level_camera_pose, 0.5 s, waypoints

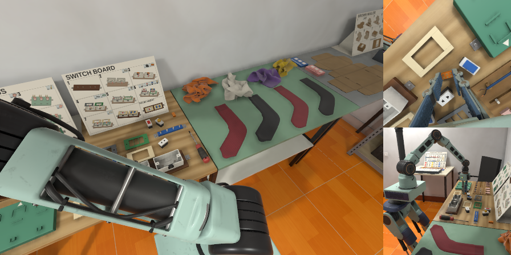R -416 656 274, 0 100 0, -100 0 0, 29. Base. Camera 687, 0 76 65, 100 0 0
R396664318500600500400500500029 B500500500

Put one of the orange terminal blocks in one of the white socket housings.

R415649323500600500401500483000
